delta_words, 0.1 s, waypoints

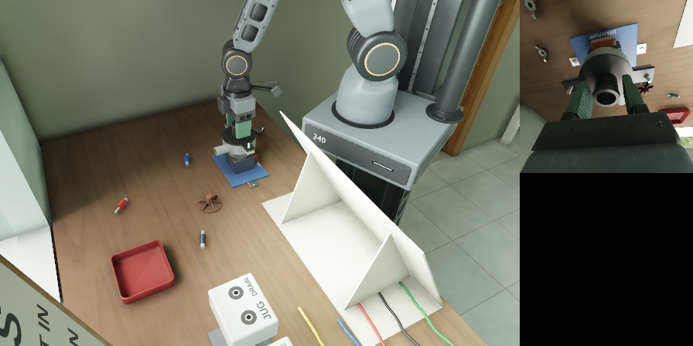R -51 586 853, -1 100 0, 44 0 -90, 48. Base. Camera 722, 1 66 75, 100 -1 0

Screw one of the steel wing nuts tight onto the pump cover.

R left 2 up 42 away 10 tipaway 0 B500500500
